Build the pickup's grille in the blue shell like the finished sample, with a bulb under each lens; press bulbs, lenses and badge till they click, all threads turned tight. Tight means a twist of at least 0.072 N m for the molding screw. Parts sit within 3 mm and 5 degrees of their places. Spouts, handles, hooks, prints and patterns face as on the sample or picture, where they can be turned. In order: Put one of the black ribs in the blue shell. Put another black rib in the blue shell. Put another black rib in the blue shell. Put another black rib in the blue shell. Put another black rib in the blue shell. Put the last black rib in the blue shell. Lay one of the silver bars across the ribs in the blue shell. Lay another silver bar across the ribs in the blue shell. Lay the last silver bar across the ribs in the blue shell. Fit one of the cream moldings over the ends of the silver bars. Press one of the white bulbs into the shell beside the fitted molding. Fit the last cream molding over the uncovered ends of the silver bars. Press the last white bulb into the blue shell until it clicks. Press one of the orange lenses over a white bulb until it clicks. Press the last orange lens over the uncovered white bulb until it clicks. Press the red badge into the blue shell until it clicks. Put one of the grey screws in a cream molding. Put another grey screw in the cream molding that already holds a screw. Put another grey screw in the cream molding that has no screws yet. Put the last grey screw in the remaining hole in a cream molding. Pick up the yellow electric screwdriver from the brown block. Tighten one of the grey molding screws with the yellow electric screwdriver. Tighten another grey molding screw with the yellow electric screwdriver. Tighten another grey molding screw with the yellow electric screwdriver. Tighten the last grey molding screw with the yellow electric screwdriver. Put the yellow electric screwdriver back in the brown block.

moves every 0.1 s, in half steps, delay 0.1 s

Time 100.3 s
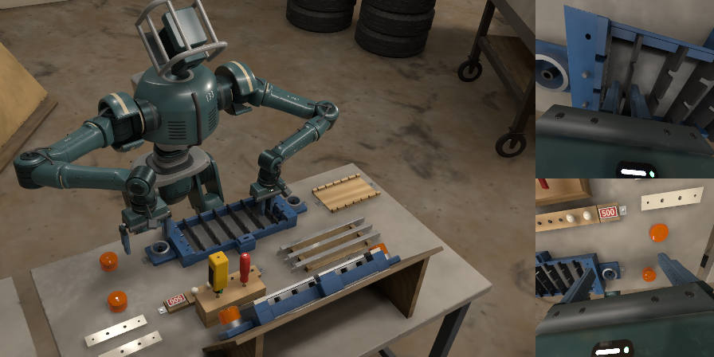C538 R436779524500600500420500440110e363731540 L518820610499600500414499449020e567754667

L502468499500502500500
L502456499500510500500
L509454496500518500512
L522462489502528499500
L531472485500534500500
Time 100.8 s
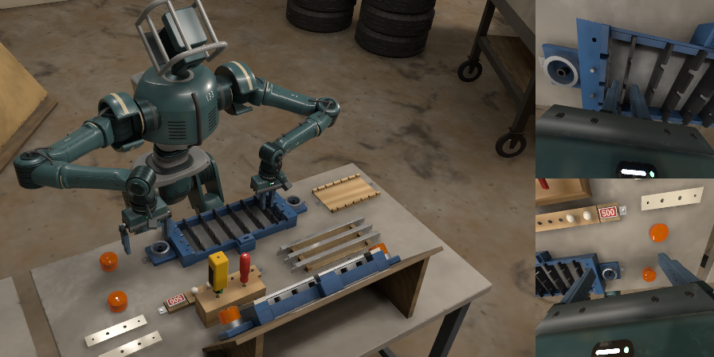C538 R436779524500600500420500440110e363731540 L520810609499600500410499457026e568749668

L537482483501536502500
L540488481500536500500
L542492480500536500500e504482505
L542494480500536500500
L542494480500536500500
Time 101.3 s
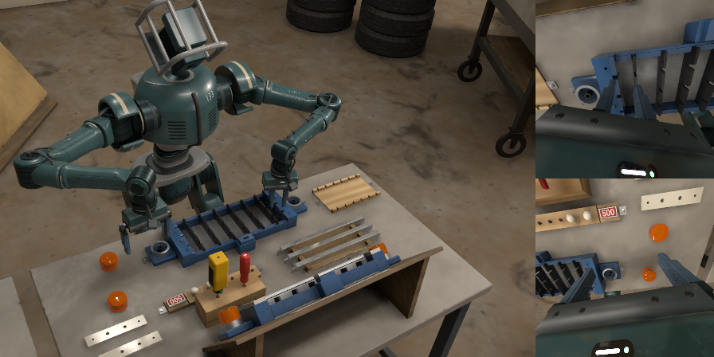C538 R436779524500600500420500440110e363731540 L528806605499600500401499486032e568746669

L540496481500536500500
L543498481500536500500
L543500481500536500500
L542500480499536498500
L540500481499536498500
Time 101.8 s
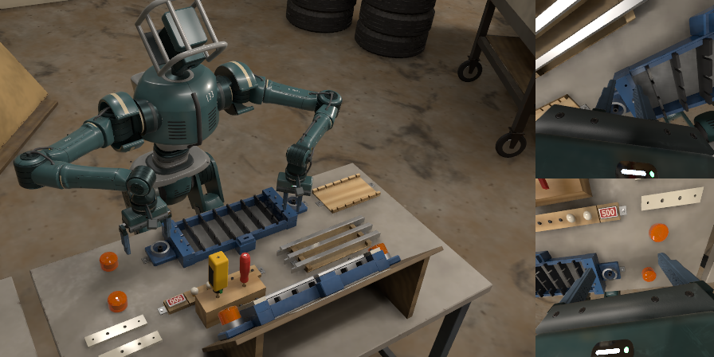C538 R436779524500600500420500440110e363731540 L540806599499600500402499518032e569744669

L540500481500536500500
L542500480500536500500
L543500481500536500500
L543502481500536500500
L542502480499536498500
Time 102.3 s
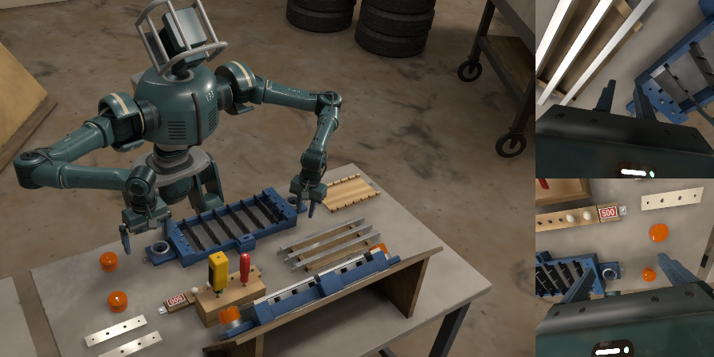C538 R436779524500600500420500440110e363731540 L551806594499600500413499549032e568744667

L542504480499538498500
L540506481502538499500
L539510482502536499500e497498482
L537518483500536500500e497498482
L531522485500532500500
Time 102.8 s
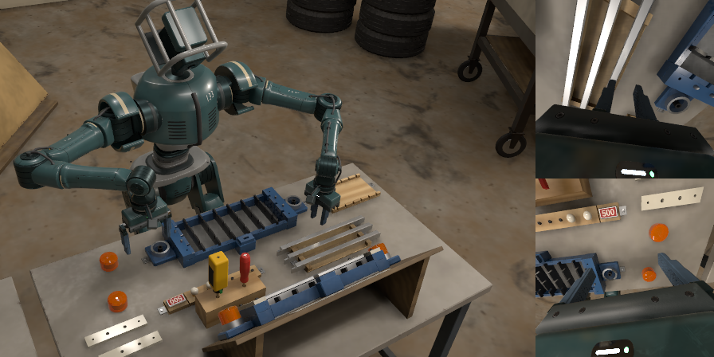C538 R436779524500600500420500440110e363731540 L562807588499600501434499575032e568744663

L517524493499522498500
L506520498499512498500
L502512499
hold
L500502500
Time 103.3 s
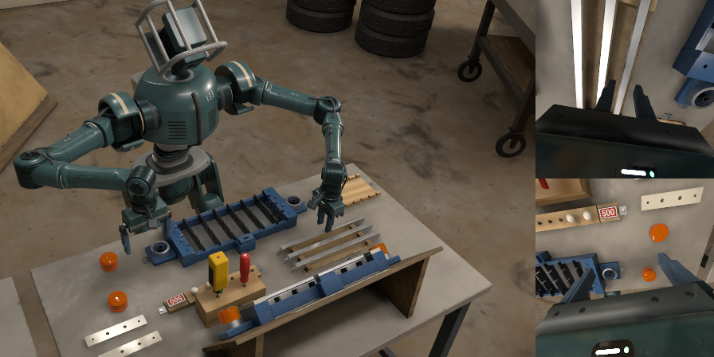C538 R436779524500600500420500440110e363731540 L566812586500600500449500586032e567746661

hold
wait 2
L500508500
L500518500
L500528500
L500532500498500501494
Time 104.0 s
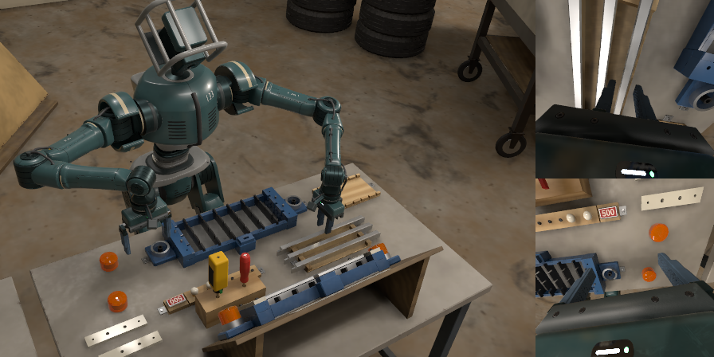C538 R436779524500600500420500440110e363731540 L566814586500600500449500586032e567746661

L498528501
L498518501
L500508500
hold
hold
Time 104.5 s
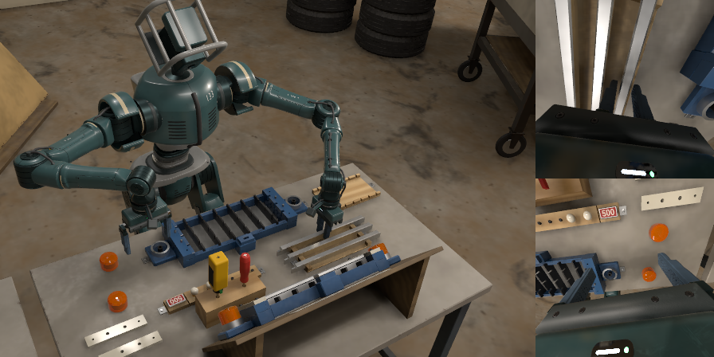C538 R436779524500600500420500440110e363731540 L566820586499600500448500586026e567749660

L500500500500500500474
hold
hold
hold
hold
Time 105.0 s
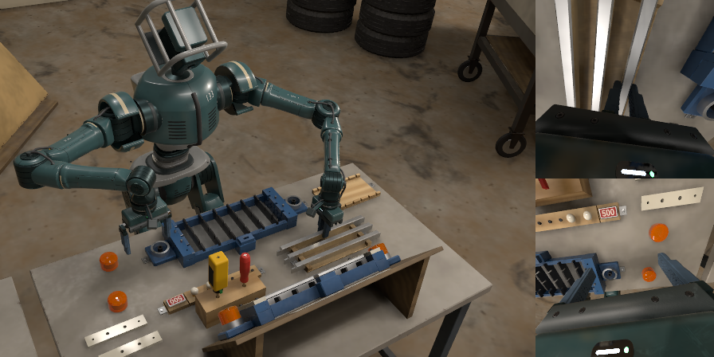C538 R436779524500600500420500440110e363731540 L566820586499600500448500586015e567749660

hold
L500486500
L497468500
L487440502
L469422505
L440424509e505468511
L415442515e504472505
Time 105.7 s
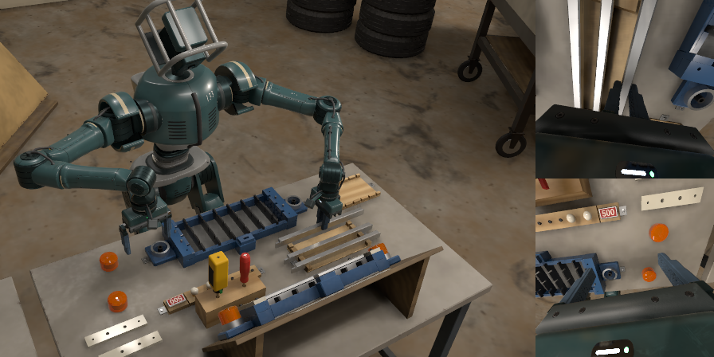C538 R436779524500600500420500440110e363731540 L563809587499600500448500586015e568745662

L399462517
L392476519
L390484518
L390490518
L390496518
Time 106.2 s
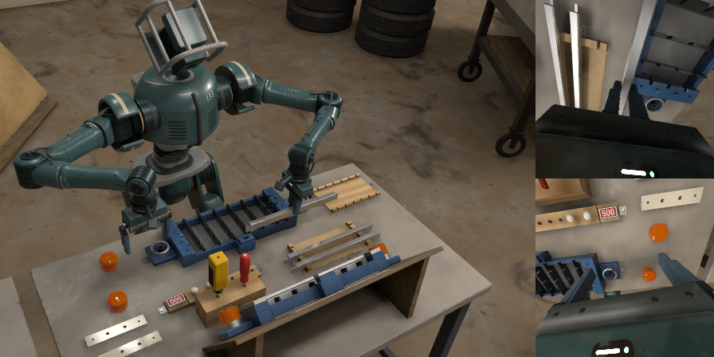C538 R436779524500600500420500440110e363731540 L537799592500600500448500586015e568741661

L388498519e487502455
L388498519e483502446
L387500518e479502436
L390502518
L391502517
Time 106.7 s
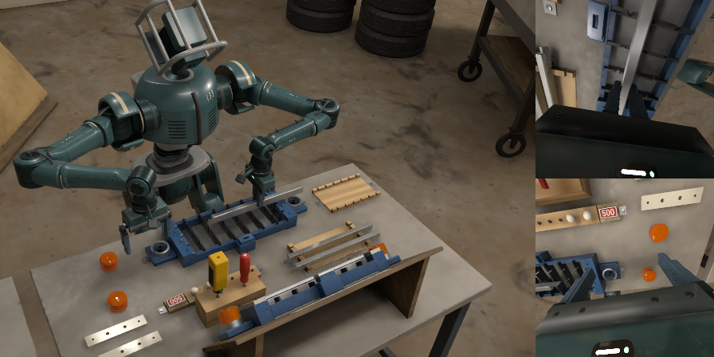C538 R436779524500600500420500440110e363731540 L508799598500600500448500586015e564742649

L397512518
L410524516
L444530511
L478528504
L496518501
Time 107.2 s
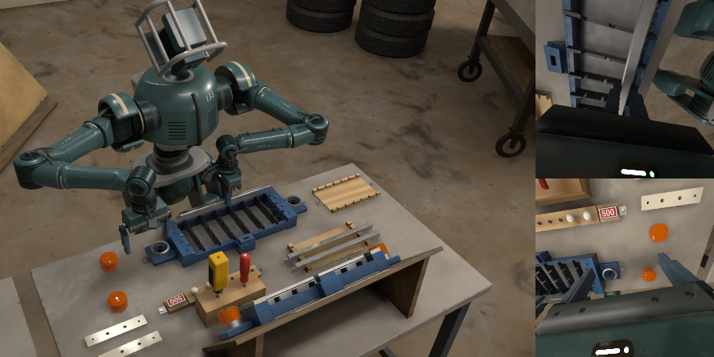C538 R436779524500600500420500440110e363731540 L484803602500600500449499586015e554747632

hold
hold
hold
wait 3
L502502499
L503506500
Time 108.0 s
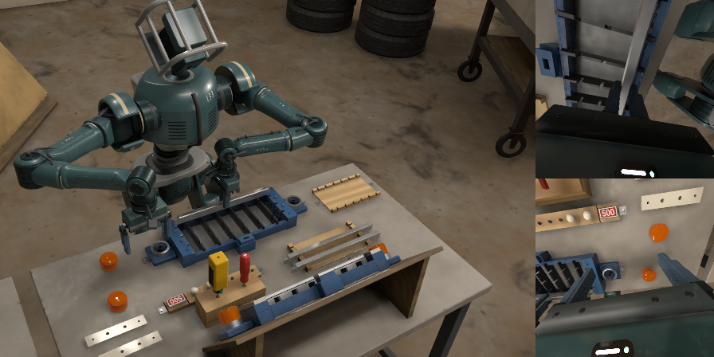C538 R436779524500600500420500440110e363731540 L484806602499600500449499586015e554748631

L502510503
L501510502
L500510500
L500510500
L500512500
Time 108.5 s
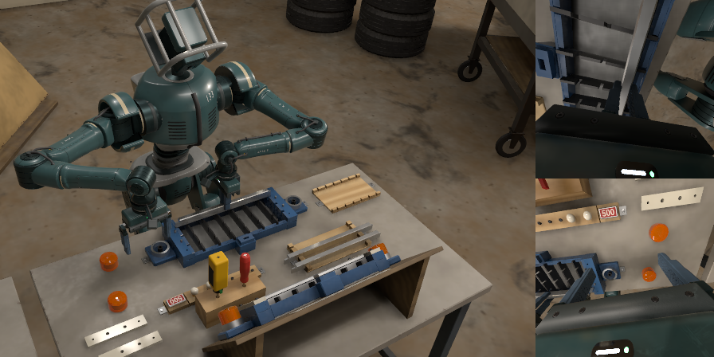C538 R436779524500600500420500440110e363731540 L484809603499600500448499586015e554750632

L500512500
L500510500
L500510500
L500510500
L500510500
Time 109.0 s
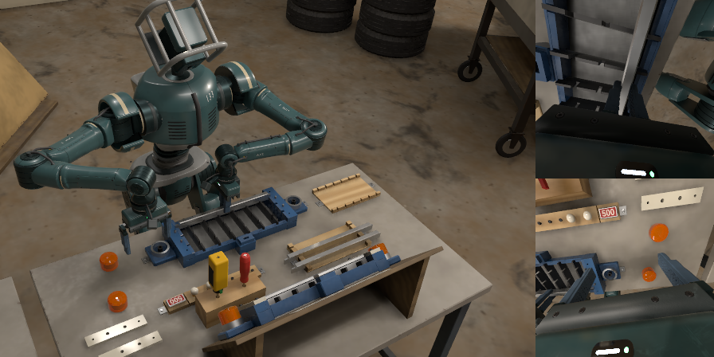C538 R436779524500600500420500440110e363731540 L484812603499600500449499586015e554752632

L500510500
L500510500
hold
L500502500
hold
hold
L500498500
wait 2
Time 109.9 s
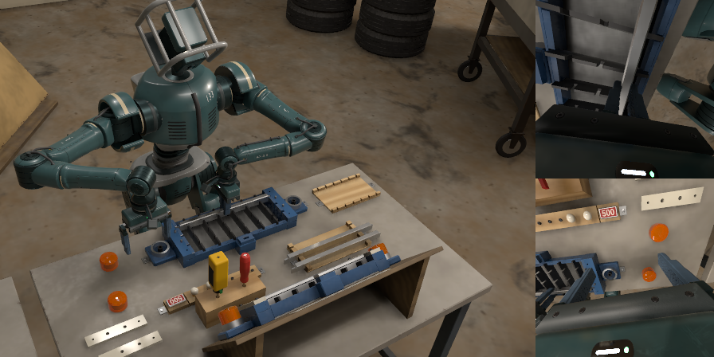C538 R436779524500600500420500440110e363731539 L484814603499600500449499586015e554753633

hold
L500500500500500500515
hold
hold
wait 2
L500488500
